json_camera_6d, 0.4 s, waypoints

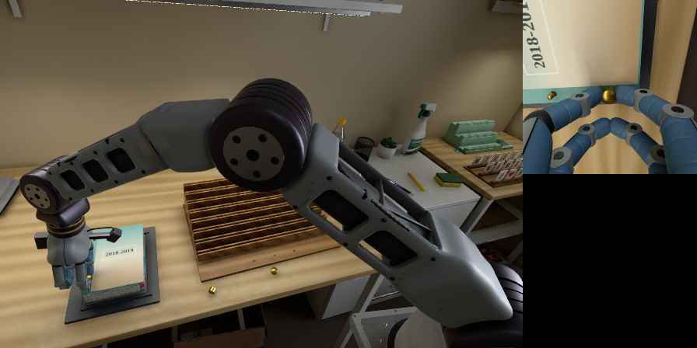R -391 221 631, -20 81 54, 29 58 -76, 10, tips 18 -13 146, 18 13 146, -18 5 146, -18 -5 146. Base. Camera 1458, 10 -81 -58
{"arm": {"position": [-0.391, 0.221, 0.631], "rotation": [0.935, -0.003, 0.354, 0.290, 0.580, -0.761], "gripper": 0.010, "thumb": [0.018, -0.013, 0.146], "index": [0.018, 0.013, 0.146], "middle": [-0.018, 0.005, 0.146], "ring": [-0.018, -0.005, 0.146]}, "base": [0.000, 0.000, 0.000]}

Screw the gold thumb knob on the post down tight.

{"arm": {"position": [-0.389, 0.212, 0.642], "rotation": [0.811, 0.481, -0.332, -0.554, 0.450, -0.701], "gripper": 0.000, "thumb": [0.018, -0.001, 0.140], "index": [0.018, -0.006, 0.138], "middle": [-0.018, -0.012, 0.136], "ring": [-0.018, 0.012, 0.136]}, "base": [0.000, 0.000, 0.000]}
